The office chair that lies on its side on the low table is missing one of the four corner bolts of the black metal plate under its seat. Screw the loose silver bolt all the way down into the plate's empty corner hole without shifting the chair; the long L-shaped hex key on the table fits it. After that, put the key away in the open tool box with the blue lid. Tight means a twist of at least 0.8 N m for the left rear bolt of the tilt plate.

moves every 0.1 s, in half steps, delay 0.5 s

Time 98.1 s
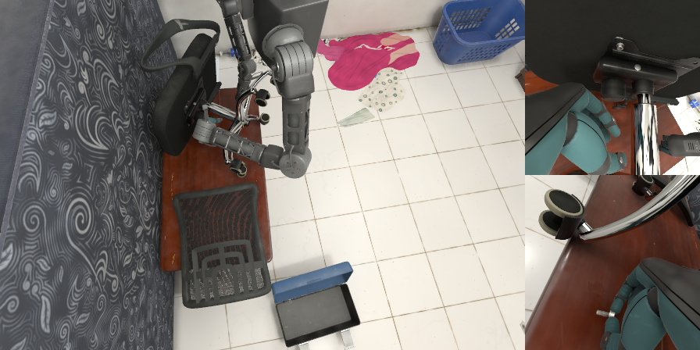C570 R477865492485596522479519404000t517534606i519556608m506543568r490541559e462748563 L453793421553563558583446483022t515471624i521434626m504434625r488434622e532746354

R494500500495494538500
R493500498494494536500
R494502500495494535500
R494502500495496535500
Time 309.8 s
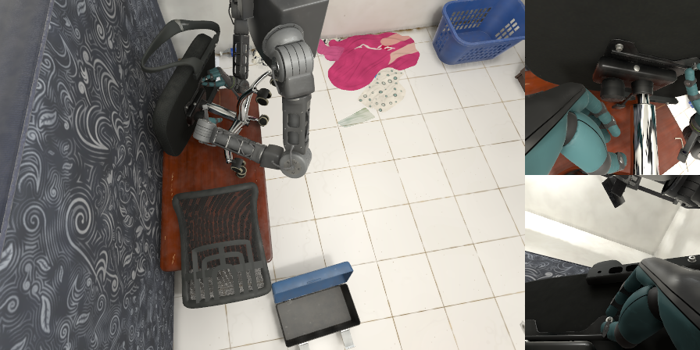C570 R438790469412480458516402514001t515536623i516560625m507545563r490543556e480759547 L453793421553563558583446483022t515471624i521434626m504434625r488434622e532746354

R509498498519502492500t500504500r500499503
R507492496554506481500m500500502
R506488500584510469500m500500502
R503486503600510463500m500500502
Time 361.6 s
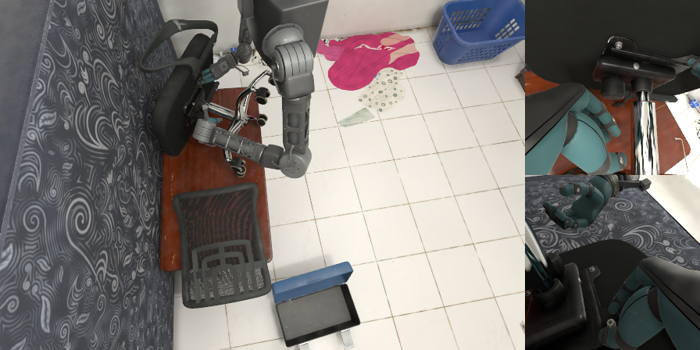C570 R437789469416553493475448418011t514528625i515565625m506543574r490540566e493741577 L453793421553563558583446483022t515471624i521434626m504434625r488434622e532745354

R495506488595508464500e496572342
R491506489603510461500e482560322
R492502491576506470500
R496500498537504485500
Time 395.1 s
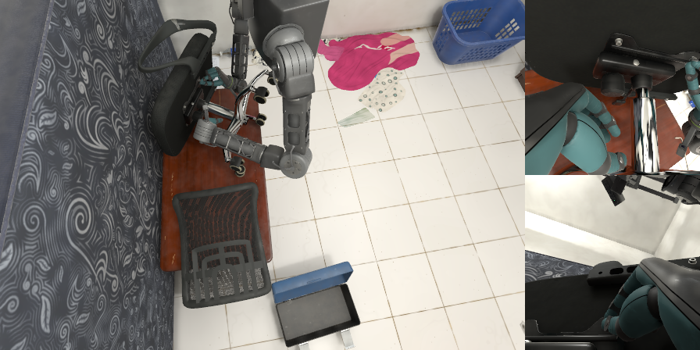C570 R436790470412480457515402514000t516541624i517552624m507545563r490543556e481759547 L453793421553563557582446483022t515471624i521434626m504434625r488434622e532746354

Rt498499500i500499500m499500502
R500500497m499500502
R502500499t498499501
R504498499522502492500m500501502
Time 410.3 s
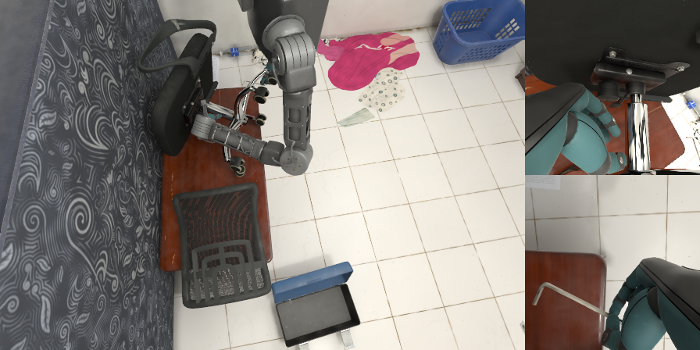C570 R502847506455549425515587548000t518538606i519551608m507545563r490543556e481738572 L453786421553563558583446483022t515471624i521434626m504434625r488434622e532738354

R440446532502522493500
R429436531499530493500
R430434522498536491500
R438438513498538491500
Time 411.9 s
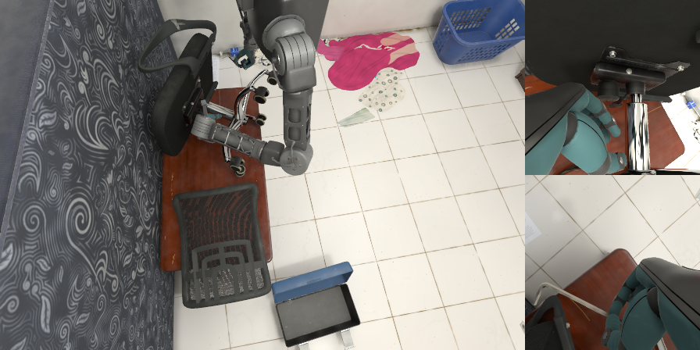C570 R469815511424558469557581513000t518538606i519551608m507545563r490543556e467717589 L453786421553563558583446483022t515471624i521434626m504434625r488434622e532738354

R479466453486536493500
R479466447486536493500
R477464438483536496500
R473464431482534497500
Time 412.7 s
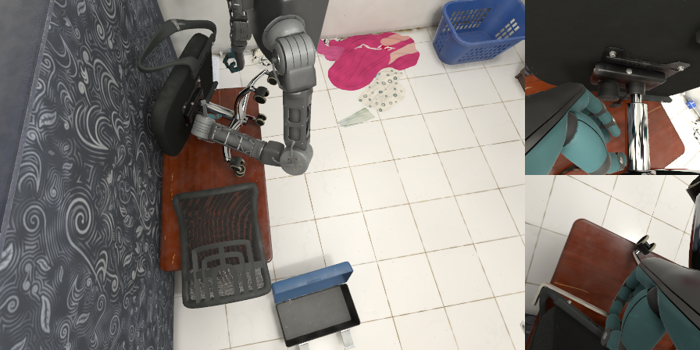C570 R459801497422563498561574471000t518538606i519551608m507545563r490543556e466722585 L453786421553563558583446483022t515471624i521434626m504434625r488434622e532738354

R483476439491504511500
hold
hold
R501500504
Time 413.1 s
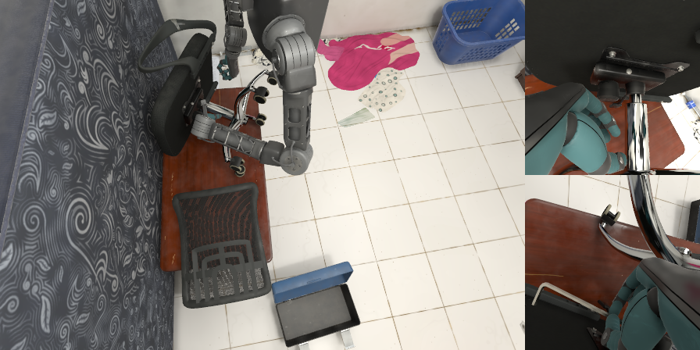C570 R453794480422563506551569448000t518538606i519551608m507545563r490543556e467732576 L453786421553563558583446483022t515471624i521434626m504434625r488434622e532738354

hold
hold
hold
R502500499
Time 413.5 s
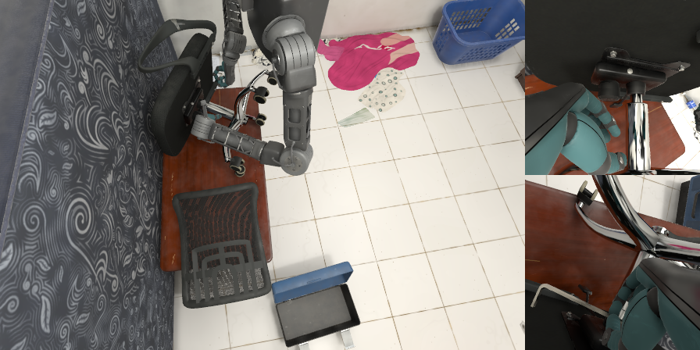C570 R450789470419558505545569443000t517538606i519551608m507545563r490543556e468740566 L453786421553563558583446483022t515471624i521434626m504434625r488434622e532738354

hold
hold
hold
hold
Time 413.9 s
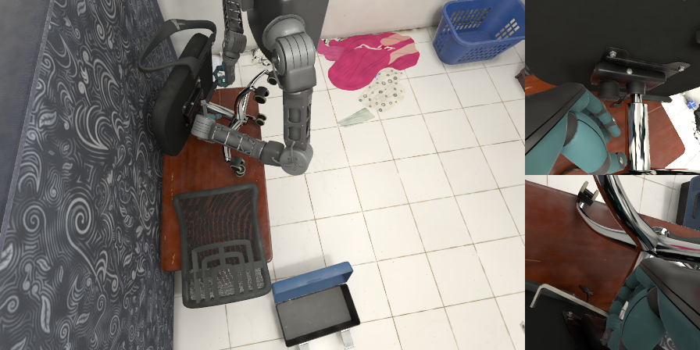C570 R450789470419558505546569443000t517538606i519552608m507545563r490543556e468740567 L453786421553563558583446483022t515471624i521434626m504434625r488434622e532738354

Re511502501
Re531506503
R500500500e549508503
Re557508502
Re560508500
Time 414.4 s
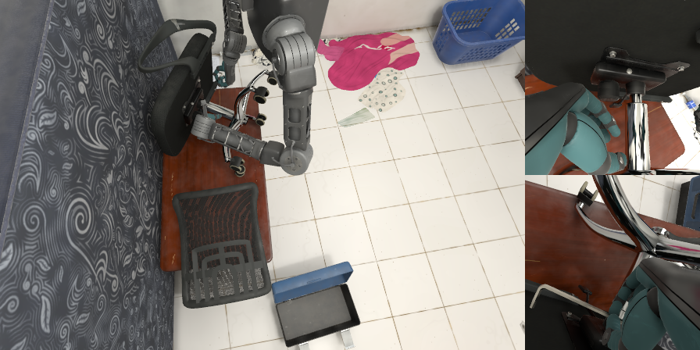C570 R451789470419558505546569443000t517538606i519552608m507545563r490543556e468740566 L453786421553563558583446483022t515471624i521434626m504434625r488434622e532738354

Re547506500
R498500501
hold
hold
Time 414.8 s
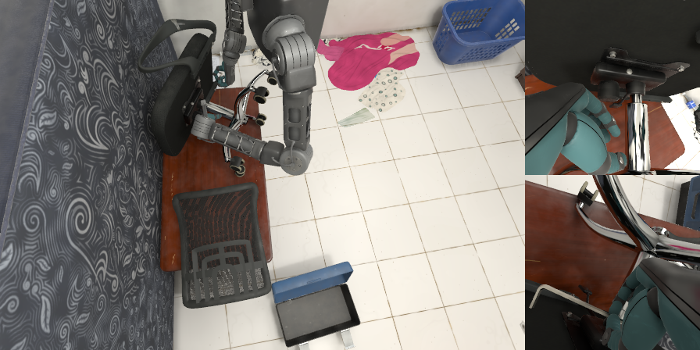C570 R450789470419558505546569443000t517538606i519552609m507545563r490543556e473741567 L453786421553563558583446483022t515471624i521434626m504434625r488434622e532738354

hold
hold
R498486478495500507500
R492468457489498515500
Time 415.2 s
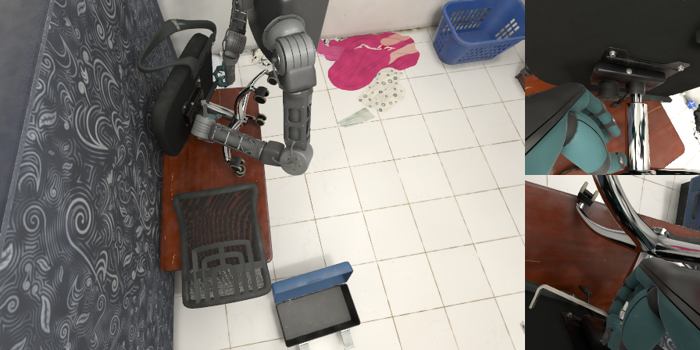C570 R451789470419558505546568443000t517538606i519552609m507545563r490543556e482742567 L453786421553563558582446483022t515471624i521434626m504434625r488434622e532738354

R489452434484494524500
R487444422482492528500
R483450423491492526500t502516491i504482485
R479464431503494519500
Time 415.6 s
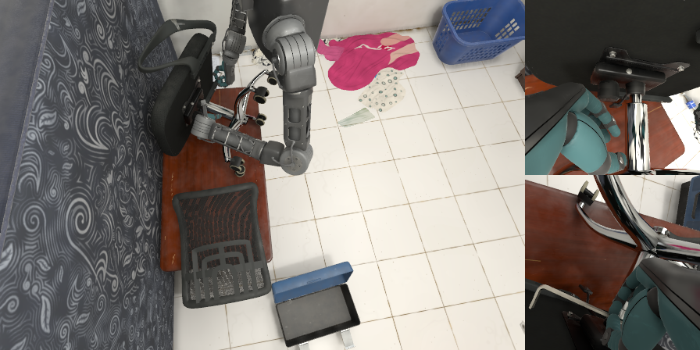C570 R450789470419558505546568443000t517538606i519552609m507545563r490543556e482742567 L453786421553563558583446483022t515471624i521434626m504434625r488434622e532738354

R479486453516496507500
R483506473524498498500
R485514489526500494500
R489514493523500494500
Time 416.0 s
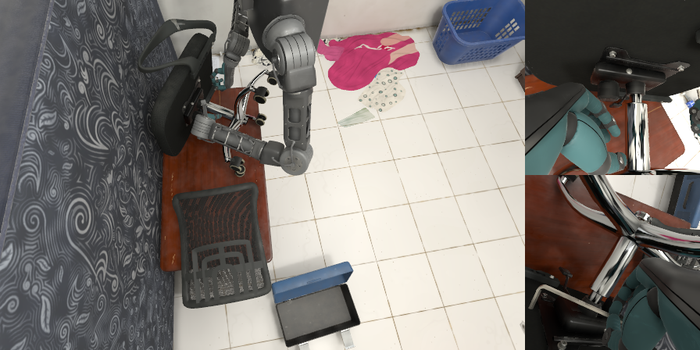C570 R448781458411546497538569438000t517538606i519552609m507545563r490543556e483746560 L453786421553563558583446483022t515471624i521434626m504434625r488434622e532738354

R491510495516500494500
R495508497512500495500
hold
R500502500
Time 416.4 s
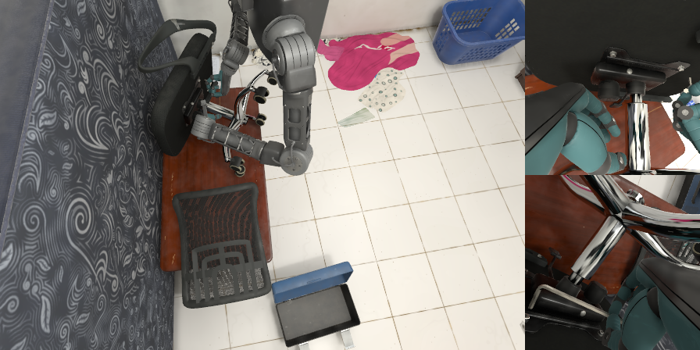C570 R444776447408540498535576445000t517538606i519552609m507545563r490543556e481752546 L453786421553563557583446483022t515471624i521434626m504434625r488434622e532738354

hold
hold
hold
hold
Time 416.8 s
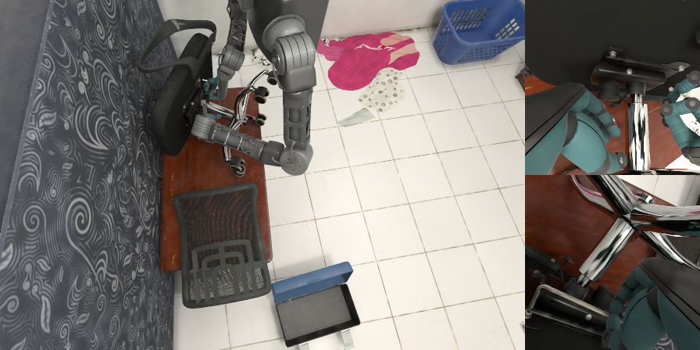C570 R442779446410544504538582456000t517538606i519552609m507545563r490543556e480754539 L453786421553563558583446483022t515471624i521434626m504434625r488434622e532738354

R498500501
hold
R498500501
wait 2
R496500501495498497500
R491500502488496492500
R490500503489496493500
hold
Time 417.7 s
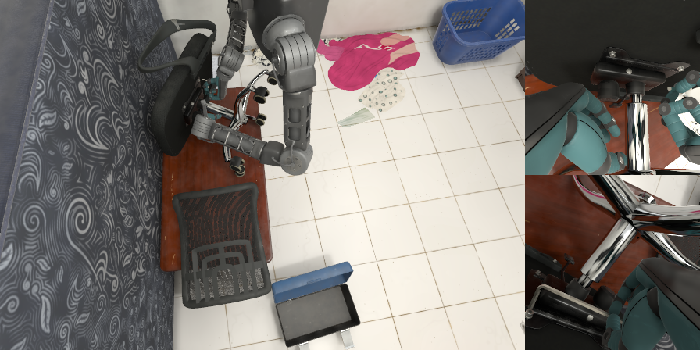C570 R442779447410544504538581456000t517538606i519552609m507545563r490543556e480753539 L453786421553563558583446483022t515471624i521434626m504434625r488434622e532738354

hold
hold
hold
R504490507485498504500
R506482513472496510500
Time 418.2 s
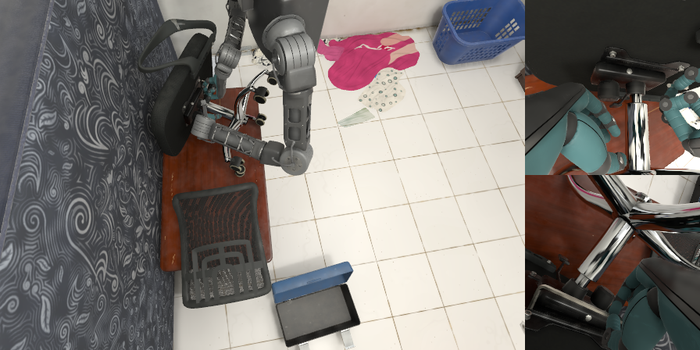C570 R440779447412547499542577452000t517538606i519552609m507545563r490543556e479753542 L453786421553563558583446483022t515471624i521434626m504434625r488434622e532738354

R507486515478496508500t502515492i504482484
hold
R500498497498500501500
hold
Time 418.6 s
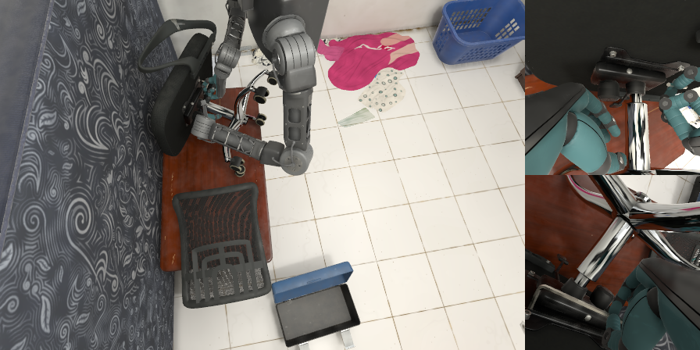C570 R440779447412547499542577452000t517538606i519552609m507545563r490543556e479753542 L453786421553563558583446483022t515471624i521434626m504434625r488434622e532738354

hold
hold
hold
R498506501500496503500
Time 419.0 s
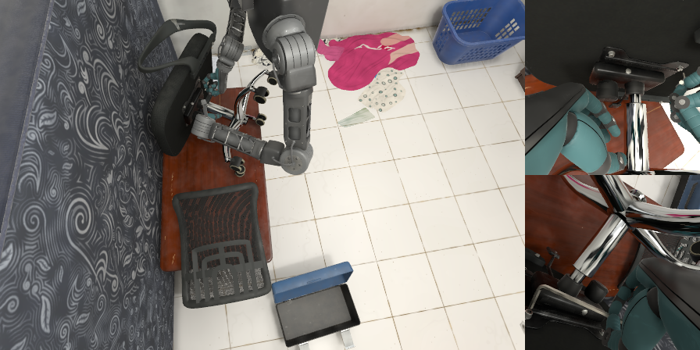C570 R441777449410542491540572443000t517538606i519552609m507545563r490543556e479750551 L453786422553563558583446483022t515471624i521434626m504434625r488434622e532738354

R498508501502492506500
R495506504
R494500502
R493498501
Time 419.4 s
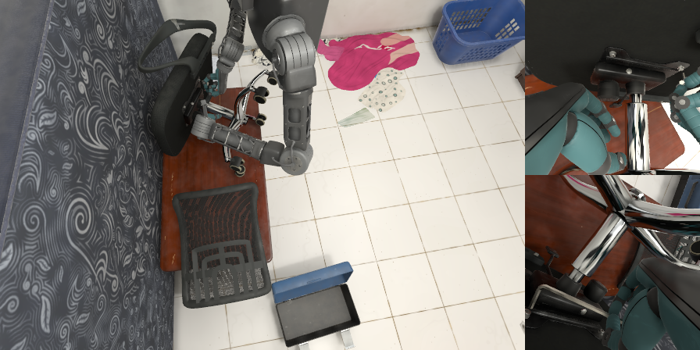C570 R441777448410542491539572443000t517538606i519552609m507545563r490543556e479750551 L453786421553563558583446483022t515471624i521434626m504434625r488434622e532738354

R493498501
R493500501
R494500502
R497502503
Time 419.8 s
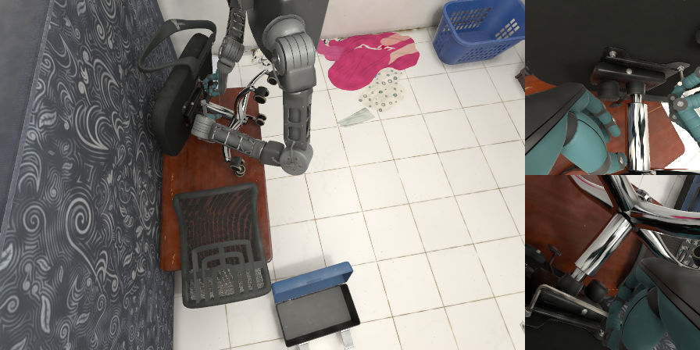C570 R441778449409540489539574445000t517538606i519552609m507545563r490543556e478749552 L453786421553563558583446483022t515471624i521434626m504434625r488434622e532738354

R501502504
R502504506
R502504506
hold
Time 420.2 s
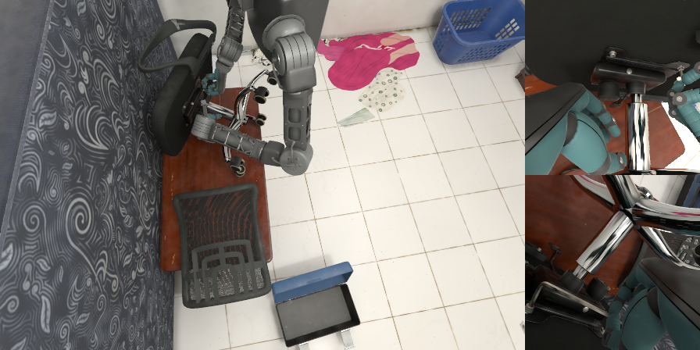C570 R440778449409540489539574445000t517538606i519551609m507545563r490543556e478749553 L453786421553563558583446483022t515471624i521434626m504434625r488434622e532738354

R500500500498500501500
R498494501491500502500
R498490507484502500500
R498488510480504501500
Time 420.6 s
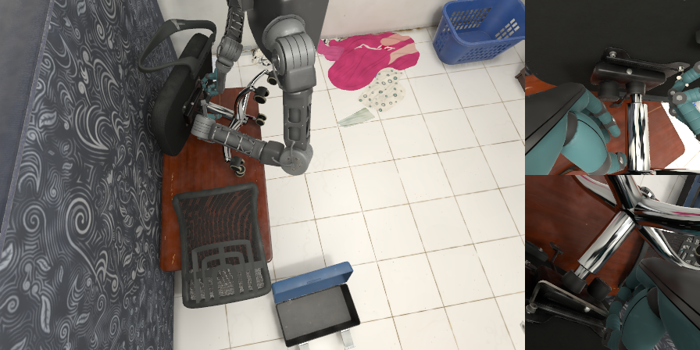C570 R439778450409540489539574445000t517538606i519550608m507545563r490543556e478749554 L453786421553563558583446483022t515471624i521434626m504434625r488434622e532738354

R498486510480504501500
R498486510478504502500
R499486511478502502500
R500488513480502504500
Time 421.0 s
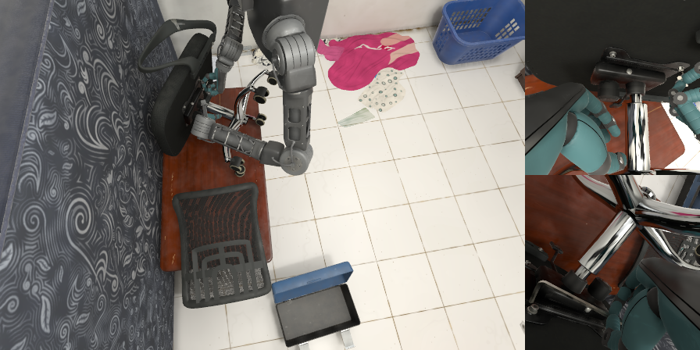C570 R439778450409539488539573443000t517538606i519550608m507545563r490543556e478748555 L453786421553563558583446483022t515471624i521434626m504434625r488434622e532738354

R502492512483500504500
R502496506
R501498502496498501500
hold
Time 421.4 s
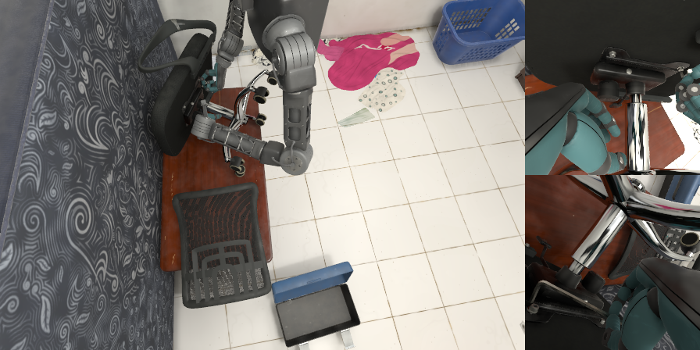C570 R439775452408536484536563431000t517538606i519550608m507545563r490543556e479744564 L453786421553563558583446483022t515471624i521434626m504434625r488434622e532738354

R500500500
R502502499501502502500
R508508494507504512500
R514514483514508523500
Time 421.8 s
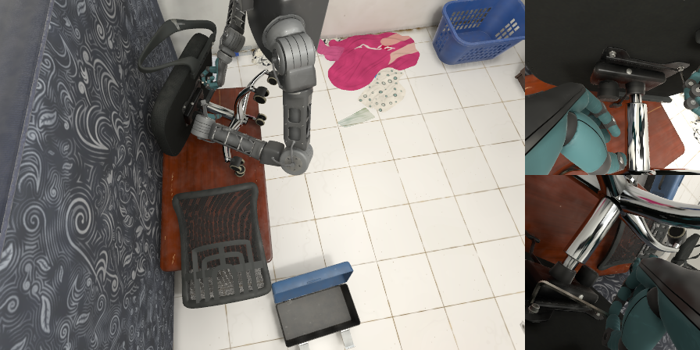C570 R439773454407532481535557426000t517538606i519550608m507545563r490543556e480741568 L453786421553563558583446483022t515471624i521434626m504434625r488434622e532738354

R516518479517510530500
R513516478519510531500
R507510489512508521500
R502504496505504509500
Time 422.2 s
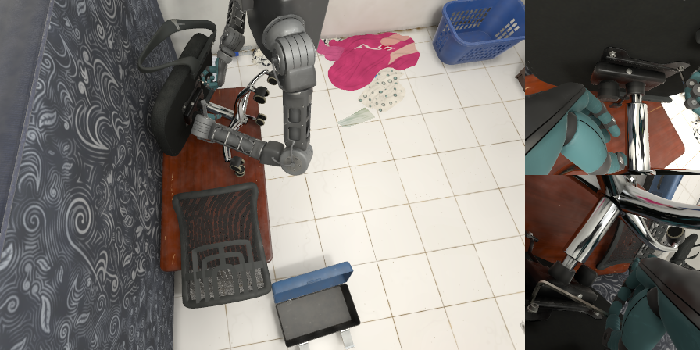C570 R439773454407532481535557425000t517538606i519550608m507545563r490543556e480741568 L453786421553563558583446483022t515471624i521434626m504434625r488434622e532738354

R498500501
hold
hold
R500498500
